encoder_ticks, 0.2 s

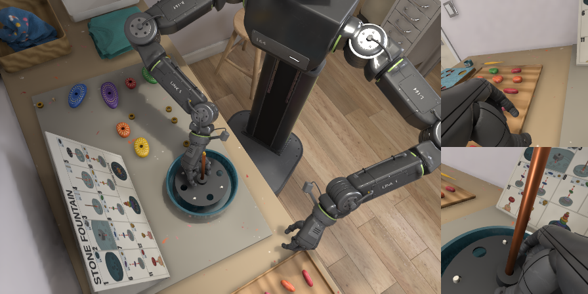R joints 76 30 -105 107 23 -58 125, 526 3 84, 11 47 -87, 98 -22 0, 28, tips 13 11 105, 12 68 106, 5 36 61, -8 34 51, -18 33 47. L joints 64 73 -83 107 47 -34 77, 551 304 123, 18 -39 -90, -96 -26 -8, 15, tips 13 -20 104, 13 -59 105, 6 -37 62, -8 -33 55, -18 -33 50. Torso joints 740. Base. Camera 884 227 1068, -43 -21 -88, -55 83 7
2911,2392,857,3269,2311,1387,3470,28,13,11,105,12,68,106,5,36,61,-8,34,51,-18,33,47,2773,2881,1106,3266,2578,1666,2923,15,13,-20,104,13,-59,105,6,-37,62,-8,-33,55,-18,-33,50,740,0,0,2048

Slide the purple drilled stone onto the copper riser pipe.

2915,2403,857,3281,2313,1386,3468,28,12,11,105,12,68,106,5,36,62,-8,35,54,-18,33,47,2773,2881,1106,3266,2577,1666,2924,15,13,-20,104,12,-59,105,5,-37,62,-8,-33,55,-18,-33,50,741,0,0,2048
